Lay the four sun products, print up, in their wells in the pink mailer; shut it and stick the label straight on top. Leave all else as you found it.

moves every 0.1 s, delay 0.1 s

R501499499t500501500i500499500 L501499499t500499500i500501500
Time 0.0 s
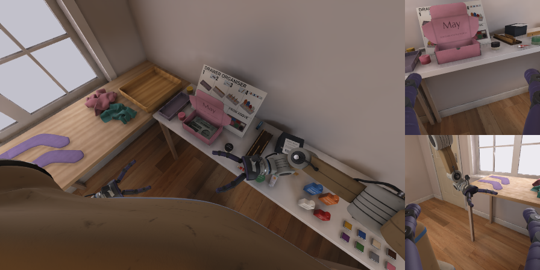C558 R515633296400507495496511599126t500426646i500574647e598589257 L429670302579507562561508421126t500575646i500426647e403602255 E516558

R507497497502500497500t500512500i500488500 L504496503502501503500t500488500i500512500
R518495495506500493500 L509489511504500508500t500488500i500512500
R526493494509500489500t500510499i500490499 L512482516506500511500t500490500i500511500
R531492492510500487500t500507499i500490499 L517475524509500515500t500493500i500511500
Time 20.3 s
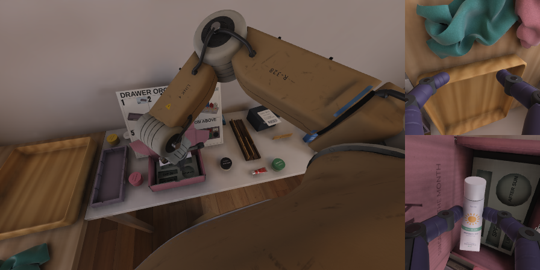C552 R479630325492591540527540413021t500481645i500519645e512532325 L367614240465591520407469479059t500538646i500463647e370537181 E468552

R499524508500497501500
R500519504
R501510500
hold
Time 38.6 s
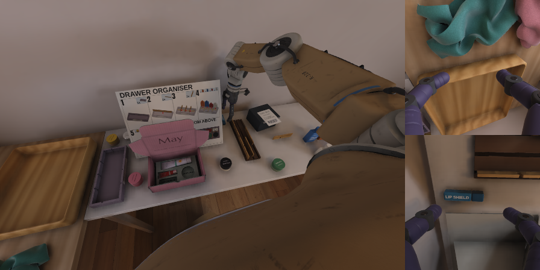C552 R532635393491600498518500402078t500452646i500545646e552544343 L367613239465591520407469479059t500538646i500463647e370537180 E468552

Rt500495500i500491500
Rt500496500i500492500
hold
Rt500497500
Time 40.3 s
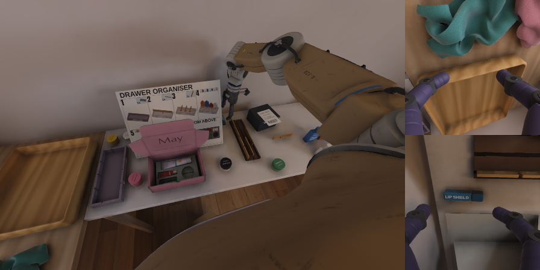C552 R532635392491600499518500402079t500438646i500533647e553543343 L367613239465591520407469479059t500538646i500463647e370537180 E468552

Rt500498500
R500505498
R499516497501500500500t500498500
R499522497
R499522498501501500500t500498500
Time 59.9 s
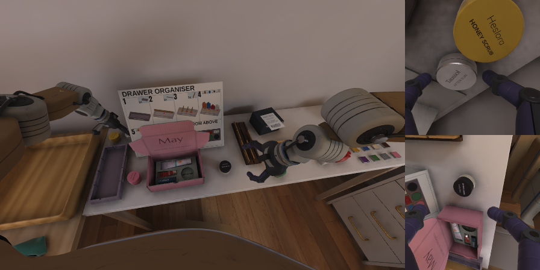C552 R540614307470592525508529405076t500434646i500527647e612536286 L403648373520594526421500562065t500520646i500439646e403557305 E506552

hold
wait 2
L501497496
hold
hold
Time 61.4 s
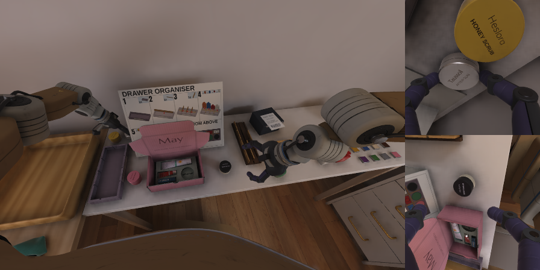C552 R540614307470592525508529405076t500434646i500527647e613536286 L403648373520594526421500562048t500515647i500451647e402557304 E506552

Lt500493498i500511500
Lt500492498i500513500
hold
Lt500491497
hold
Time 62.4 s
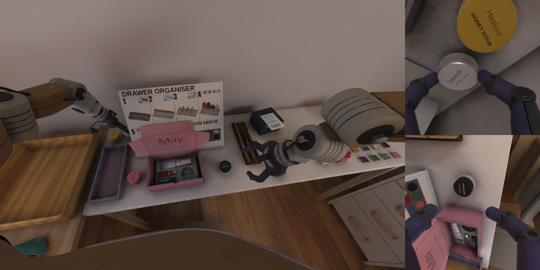C552 R540614307470592525508529405052t500454647i500523647e612536286 L403640371520594526421500561047t500514648i500451647e391550300 E506552

Rt500508499i500495500 L499466457493499495500
Rt500512500 L499469452492499494500
Rt500512500 L499471450491500494500
Rt500512500 L499471450491500494500
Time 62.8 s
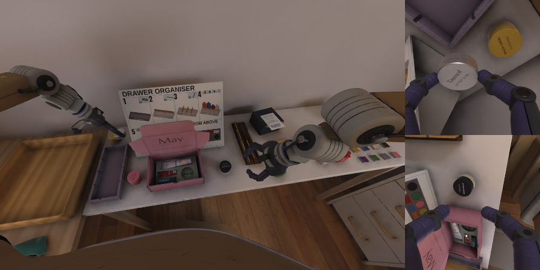C552 R540614307470592525508529405034t500467646i500518647e613536286 L402627353525595518420510559047t500514648i500451647e376543287 E506552

Rt500512500 L500471449491499494500
Rt500502500i500496499 L502472450491498495500
Rt500503498i500491497 L508474449491497496500
Rt500502500i500499500 L518478452491495497500
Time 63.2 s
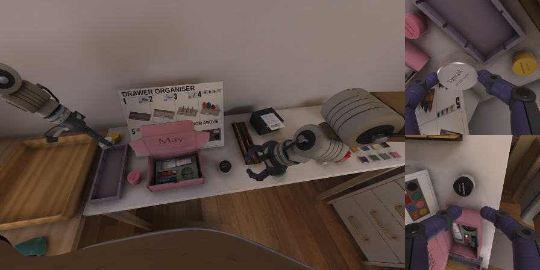C552 R540614307470592525508529405022t500478646i500515646e613536286 L403616332531595508420522555047t500514648i500451647e367539274 E506552

Rt500506499i500497499 L533486459493491500500
Rt500507499i500495498 L545495468496487503500e499497499
Rt500501501i500504501 L552504480499486505500e508499516
Rt500499501i500506502 L556510488501485506500e518503535
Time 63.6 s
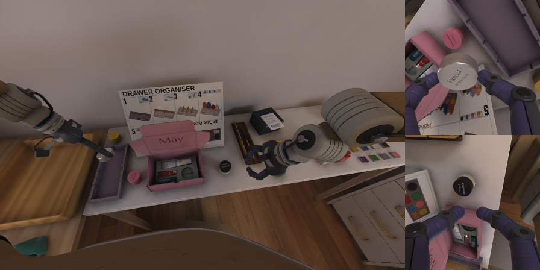C552 R540614308470592525508529405010t500484645i500510644e613537287 L417612318528596507412523541047t500514648i500451647e366538273 E506552

L557513493502485506500e528504546
L557513495503485506500e542498556
Re500500501 L557513495504485506500e556490560
L556513494505485505500e571484557
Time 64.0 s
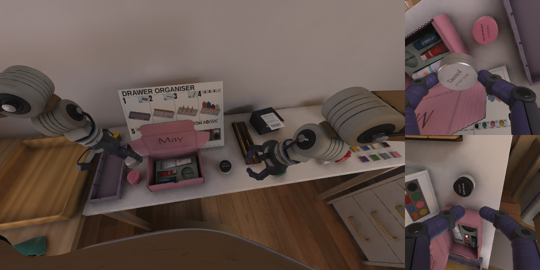C552 R540613307470592525508529405018t500482646i500517647e613536286 L443618315514598516402511519047t500514648i500451647e383536295 E506552

L556513494505484505500e588481552
L556513495505484505500e600480540
L555513495506485505500e605485523
L553513495507486504500e602490507
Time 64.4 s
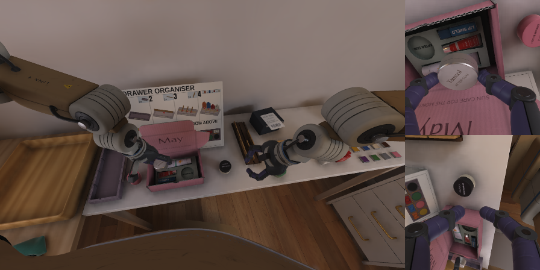C552 R540614307470592525508529405018t500482646i500517647e612536286 L463624314503597525400503499047t500514648i500451647e424529313 E506552

L545510494506488503500e581497496
L533507495504491502500e555504492
L518504496502495501500
hold
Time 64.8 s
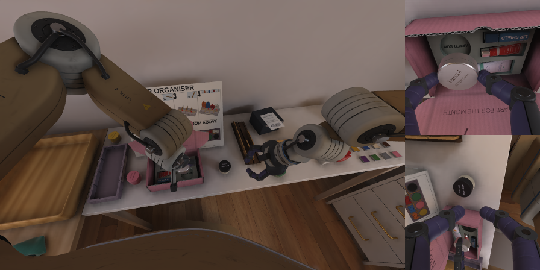C552 R539614307469592526508529405018t500482646i500517647e611536286 L480629313493595532401499484047t500514648i500451647e450529311 E506552

L499499499
hold
hold
hold
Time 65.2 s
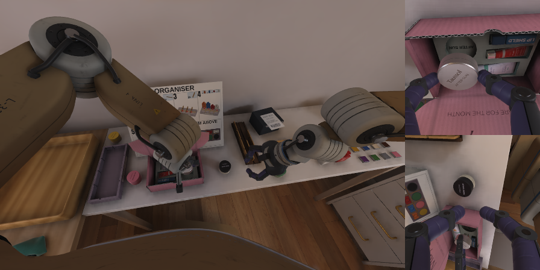C552 R540614307470592525508529405018t500482646i500517647e612536286 L480629313494595532401499483047t500514648i500451647e450529311 E506552

L499499499
R498498498 L498500500
L497500501
L498499500
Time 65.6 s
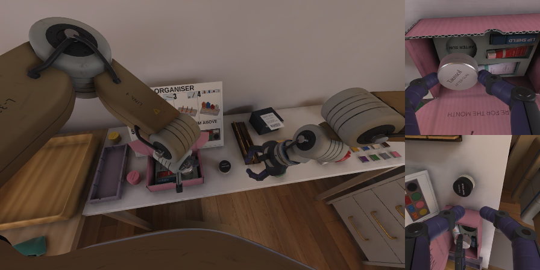C552 R539614307470592525508529405018t500482646i500517647e612536286 L480629313494595532401499483047t500514648i500451647e449529311 E506552

hold
hold
L500511499500500501500
L501524500500501502500
L500526500500501502500
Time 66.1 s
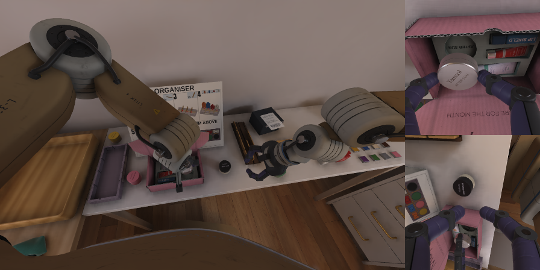C552 R539614307470592525508529405018t500482646i500517647e612536287 L480633314493595532401498483047t500514648i500451647e451534311 E506552

L499518500500500501500
L499509499
L499503498
hold
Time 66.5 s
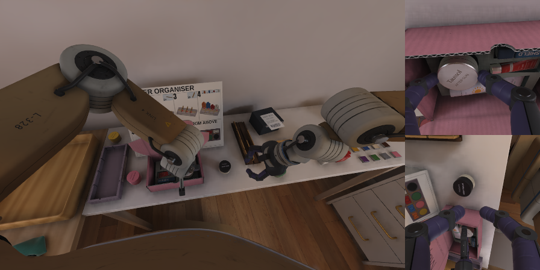C552 R539614307470592525508529405018t500482646i500517647e612536286 L480640314491595531401496484047t500514648i500451647e452539310 E506552

hold
L499500500501500499500
L499503500
L499506500501500499500
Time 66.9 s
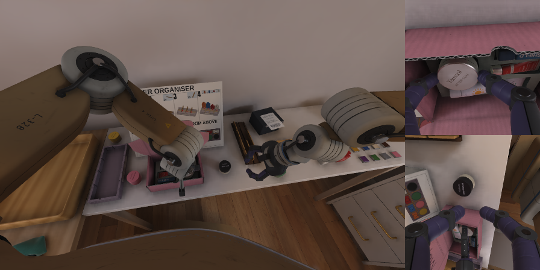C552 R539614307470592525508529405018t500482646i500517647e612536286 L480641314492594532401497484047t500514648i500451647e452539310 E506552

L499506499
L499503499
hold
Lt500494498
hold
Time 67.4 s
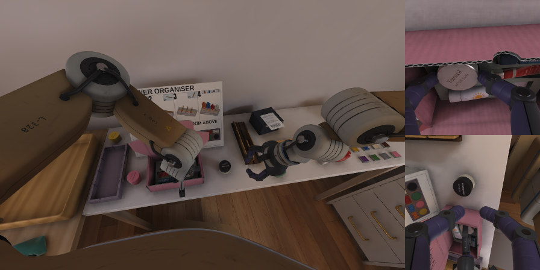C552 R539614307470592525508529405018t500482646i500517647e612536287 L480643314492594533401498484047t500514647i500451647e452541311 E506552

Lt500503499i500494500
Li500491500
Lt500503499i500490499
Lt500504500i500489499
Lt500504500i500490498
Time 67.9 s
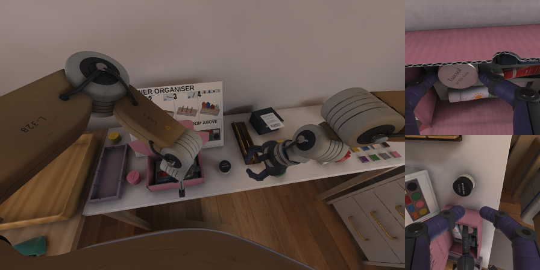C552 R539614307470592525508529405018t500482646i500517647e612536287 L480643314493594533401498484058t500518646i500443646e452541311 E506552

Lt500504501i500494499
Lt500504502i500499500
Lt500505502i500504501
Lt500505502i500508501
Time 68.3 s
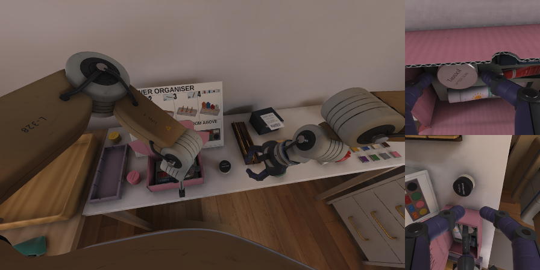C552 R539614307470592525508529405018t500482646i500517647e612536287 L480643314492594533401498484061t500520647i500442646e452541310 E506552

Li500510501
Li500510500
Lt500502500i500509500
Lt500501500i500504500
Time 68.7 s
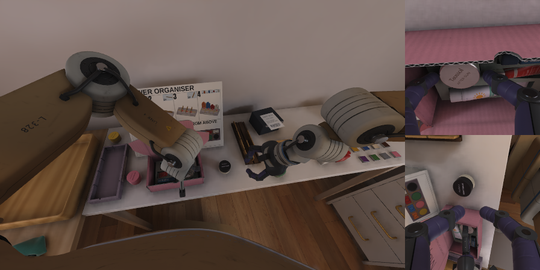C552 R539614307470592525508529405018t500482646i500517647e612536287 L481643314493594533401498484053t500521647i500452647e452541311 E506552

L498498499t500499499i500497500
L498487499t500498499i500493500
L498474499499503500500i500491499e496476502
L498463498498513500500i500494500e485467503
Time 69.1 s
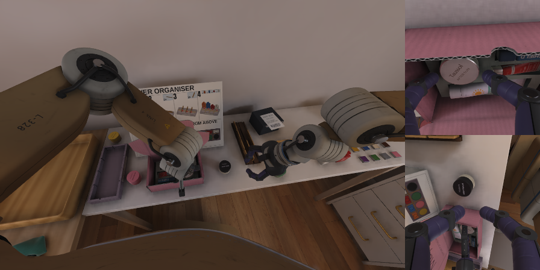C552 R539613307470592525508529405018t500482646i500517647e612535286 L480635314494595532401498487059t500520647i500444646e451536311 E506552

L498459497497524500500t500498500i500498500e474464503
L498458497496531500500e465463502
L498461496497534499500t500498500i500501500
L498462496498535498500
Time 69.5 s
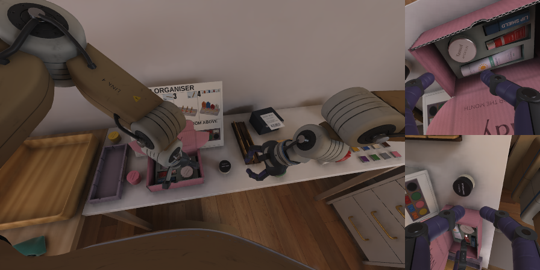C552 R539614307469592525508529405018t500482646i500517647e612536286 L480619313509596528406499533057t500517646i500443647e438521311 E506552

R499499499 L498462496500534498500
L498462497502534498500
L498466497502533498500
L499484496502524498500
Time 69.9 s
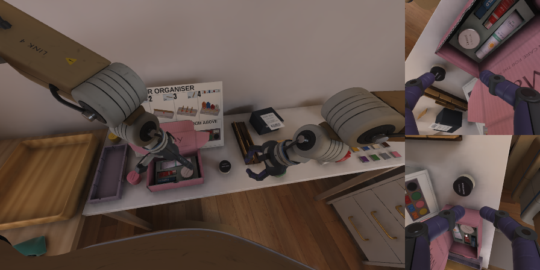C552 R539614307469592525508529405018t500482646i500517647e612536286 L480605312522595523428500570057t500517646i500444647e420511308 E506552

L500501495502514498500
L499506496e496505501
hold
L500500498500500500500
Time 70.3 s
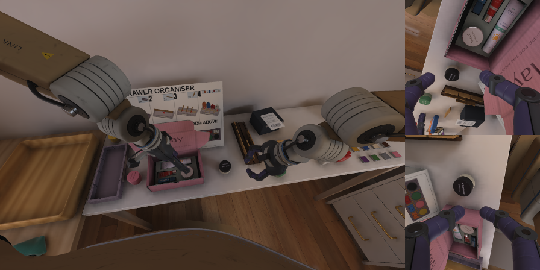C552 R539614307470592525508529405018t500482646i500517647e612536286 L480606311527594521438500578057t500517646i500444647e417513308 E506552

hold
L500499499 B499500501
B493499510
B482497527
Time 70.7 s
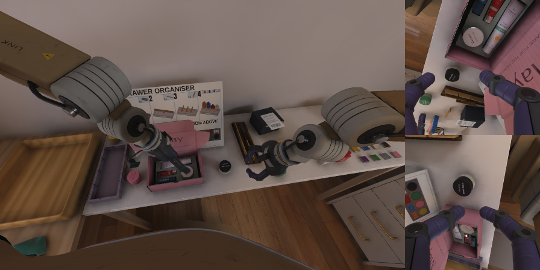C552 R539614307470592525508529405018t500482646i500517647e612536286 L480606310527594521438500578057t500517646i500444647e417513307 E506552

B470494544
B464493554
B463493556
B468495548
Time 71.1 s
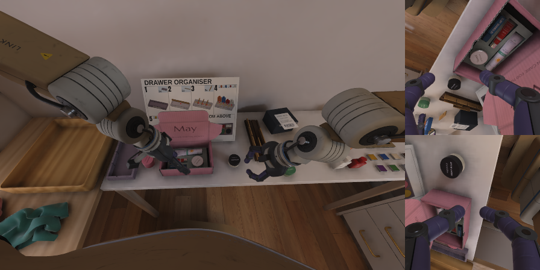C552 R539613307470592526509530405018t500482646i500517647e612536287 L480606310527594521438500578057t500517646i500444647e417512308 E506552

B478496534
B490498516
hold
hold
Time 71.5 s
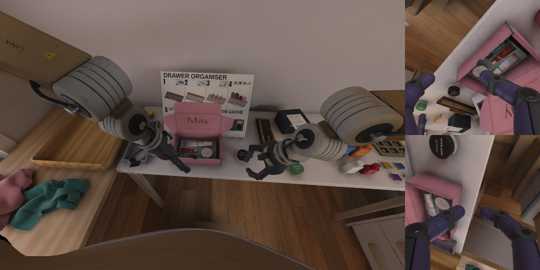C552 R539614308470592525508529405018t500482646i500517647e612536287 L480606311527594521438500578057t500517646i500444647e417513308 E506552

hold
hold
hold
hold
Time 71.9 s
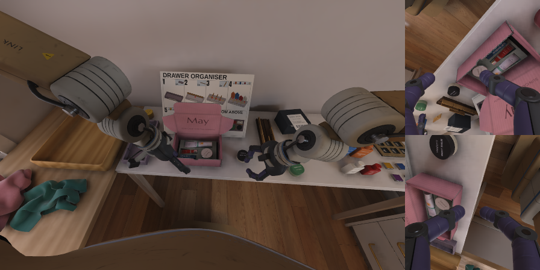C552 R539613307470592526508529405018t500482646i500517647e612536287 L480606311527594521438500578057t500517646i500444647e417513308 E506552

hold
R493503509500502500500 L494487510500502500500t500494500i500505500
R485508519500505499500 L489475523501504500500
R478512527499507499500 L484465534501505499500t500494499i500505500
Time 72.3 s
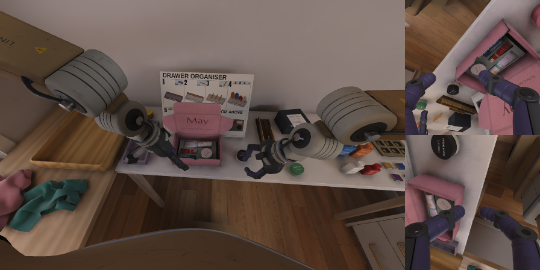C552 R536615311471592526505529404018t500482646i500517647e608537289 L478601315527594521440500580049t500513647i500447646e411511306 E506552

R476514531499508499500 L483460540501506499500t500494499i500505500
R476514533500509499500 L492461544502507499500t500495500i500505500
R477515533500509499500 L506466547502508499500t500496500i500505500e507489497
R479515530501508500500 L524476546502508499500t500497500i500505500
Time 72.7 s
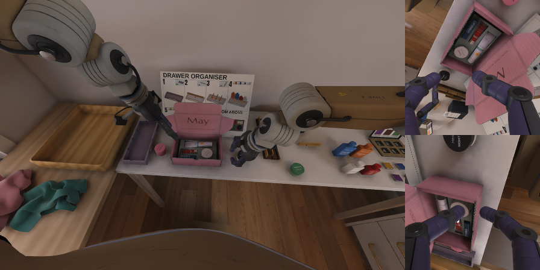C552 R527622325476593527494527404018t500482646i500517647e594541295 L476586334531593519449500586037t500506646i500453646e405506301 E506552

R482516526501507500500 L538486543502507499500i500505500
R490516515 L547495538502506500500i500505500
R496516505 L550500535503506500500i500505500
R500509500 L543501527503505499500i500505500
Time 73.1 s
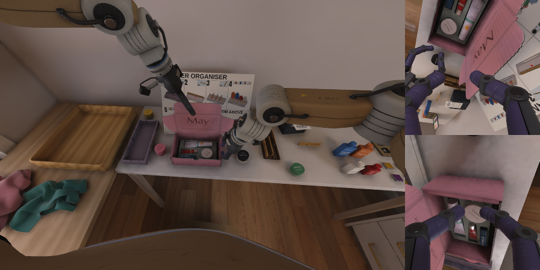C552 R521629333478593529488527404018t500482646i500517647e586546297 L493582351534593517458499591030t500505646i500458646e426506306 E506552

L532500519503504499500i500505500
R499499498 L517500509i500505500
R499499498 L506500502i500505500
Li500505500
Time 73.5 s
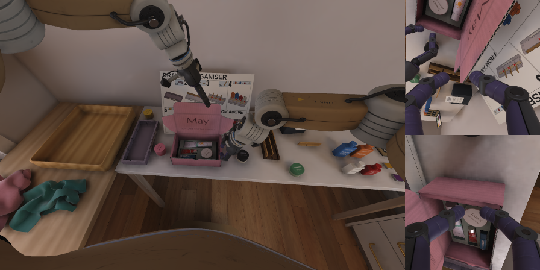C552 R521630333477593530488528405018t500482646i500517647e585547297 L501583357535592518461497592023t500505646i500465646e435509307 E506552

Li500505500
Li500505500
Li500505500
Li500505500
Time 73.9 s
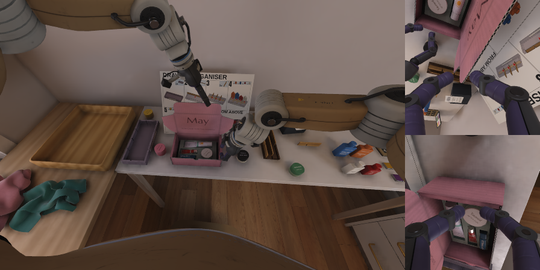C552 R521631333477593530488528405018t500482646i500517647e585547297 L502583357535592518461497592018t500505646i500470647e435509307 E506552

Li500505500
Li500505500
Li500505500
Li500505500
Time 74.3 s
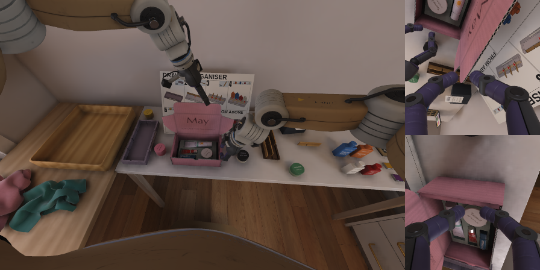C552 R521630333477593530488528405018t500482646i500517647e585547297 L502583357535592518461497592013t500505646i500476647e435509307 E506552

Li500505500
Li500505500
Li500505500
Li500505500
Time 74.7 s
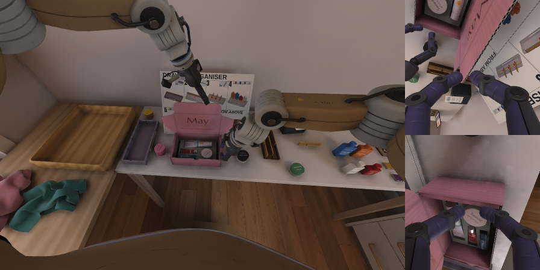C552 R521630333477593530488528405018t500482646i500517647e585547297 L502583357535592518461497592007t500505646i500481647e435509307 E506552

Li500505500
Li500505500
Li500505500
Li500505500
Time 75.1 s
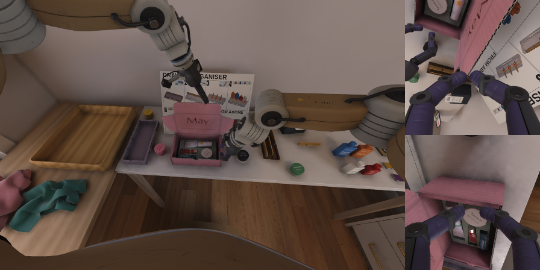C552 R521630333477593530488528405018t500482646i500517647e585547297 L502583357535592518461497592000t500505646i500488647e435509307 E506552

Li500505500
Li500505500
Li500506500
Li500502499
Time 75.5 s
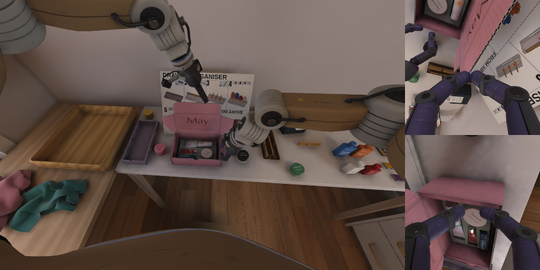C552 R521630333477593530488528405018t500482646i500517647e585547297 L502583357535592518461497592000t500506646i500492648e435509307 E506552

Lt500496498i500506497
Li500506497
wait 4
L499499497
Li500505498
hold
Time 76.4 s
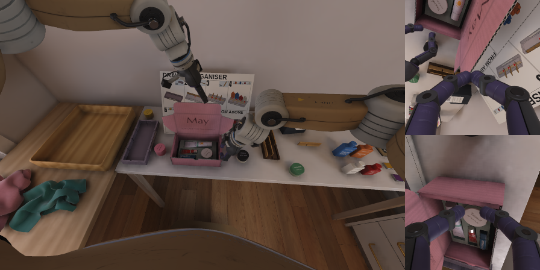C552 R521630333477593530488528405018t500482646i500517647e585547297 L501583357535592518461497592000t500505646i500492647e435509307 E506552

Lt500497499
hold
R500500499500501500500 L501502499
R500502499 L504508501i500504498
R500503499 L505511500
R500503499 L503508497501500499500
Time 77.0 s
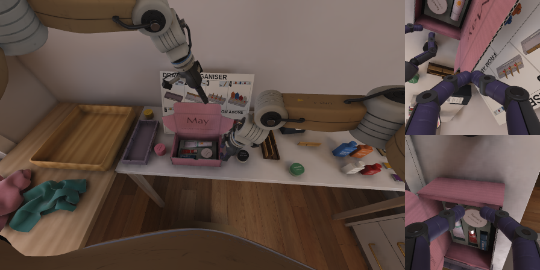C552 R521631333478593530487527405018t500482646i500517647e585548297 L503586358535592518461497592000t500505646i500492647e437511308 E506552

R499503498 L501505492503500499500t500498498
L499503487505500500500
R500502499i500502501 L499504482507500500500t500497499
Ri500504501 L499506479510500500500t500488494i500518491e486496499
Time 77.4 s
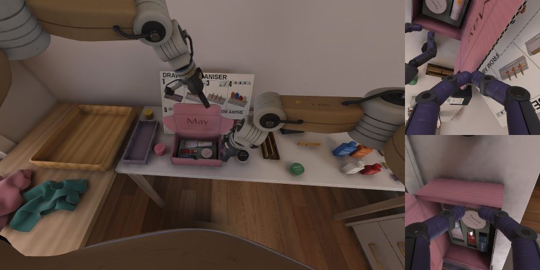C552 R521632333478593530488527405016t500482646i500515645e585548297 L503588355536591523461492592000t500505645i500492646e432511309 E506552

Ri500504502 L498508477512500499500t500479488i500531480
Ri500505502 L499511477512500499500t500475483i500537473
Ri500505503 L499515478513500500500t500479486i500533477
Ri500506503 L499519479515500500500i500534476
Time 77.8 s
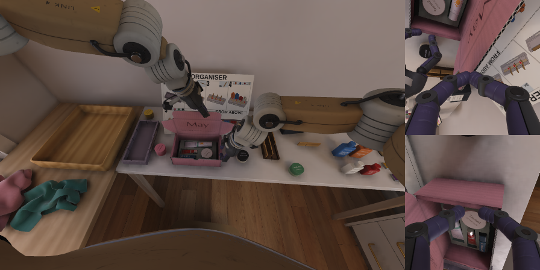C552 R521633333478593530488527405016t500482646i500515645e585549297 L503590346537584539460476589000t500502643i500492646e428510308 E506552

R500501500500500501500 L500524483516500500500t500478485i500537473
R500502500i500507503 L500529488516500500500t500478486i500538473
L501530496515500500500t500477486
Ri500508503 L502525502514500499500e520523506
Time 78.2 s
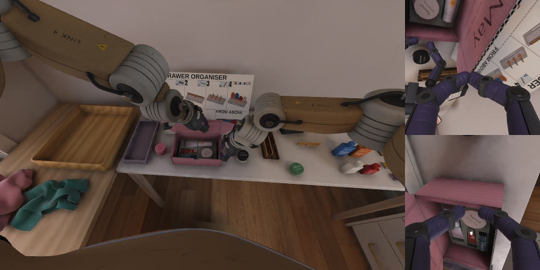C552 R521633334477593530487527405016t500482646i500515646e585549298 L502598341537572558461456581000t500501642i500491647e434516311 E506552

Ri500508503 L503521506512499499500i500540471
Ri500508503 L505517510509499499500
L506516513506500498500t500479488i500540473
R500502499i500509504 L505517512t500483491i500536477
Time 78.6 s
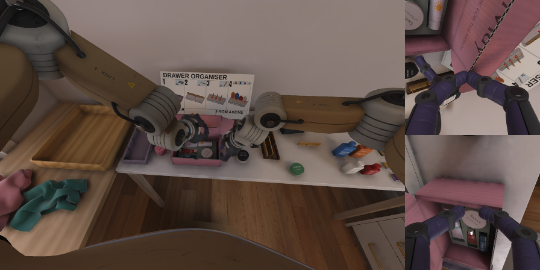C552 R521632334477593530487527405017t500482646i500515646e586548297 L503606345537562569460443572000t500499642i500489648e439524312 E506552

Ri500510504 L502509505497500499500t500487494i500531482
L501492495489500499500t500492497i500526486
Ri500511504 L501479490483500499500t500496499i500520490
L501473491480500500500t500500502i500514494
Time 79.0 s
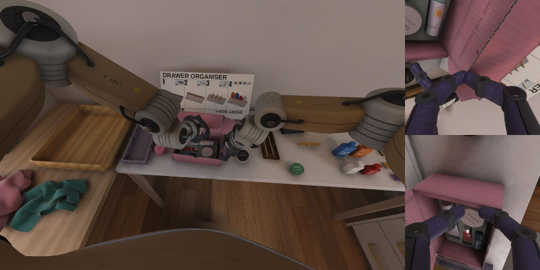C552 R521632333477593530487527405017t500482646i500515646e586548297 L504607346537568564460450577000t500498642i500488649e435521312 E506552

Ri500511504 L500473497479500501500t500499500
Ri500512504 L500474503480500501500i500513494
L500479505485500500500t500496498i500515493
Ri500513504 L500489502492500500500i500516493
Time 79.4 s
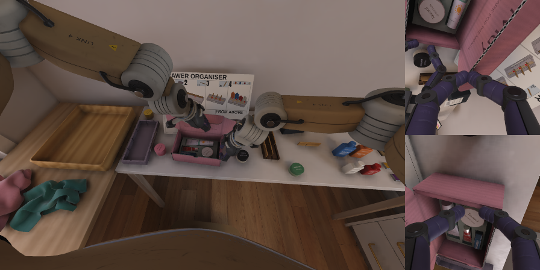C552 R521632333477593530487527405017t500482646i500515646e586548297 L504596345536584541460474588000t500501644i500490648e430513309 E506552

Lt500495497i500517492
L500498499t500494497i500518491
Ri500514504 Lt500496498i500515493
R503494500 L493494500t500499499i500512494
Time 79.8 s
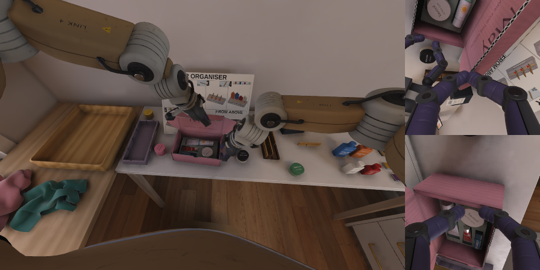C552 R521632333477593530487527405017t500482646i500515646e586548297 L504595345536585539460476589000t500501644i500490648e430512309 E506552

R510480502499500502500 L481487501500501500500t500507500i500504496e481492496
R515465509498501505500i500510502 L467485498500502500500t500515502i500494499e467490493
R517456517498501507500i500494498 L457489493499505500500t500516502i500490500e456493490
R518453522497500509500i500490497 L452494491498507501500i500491501
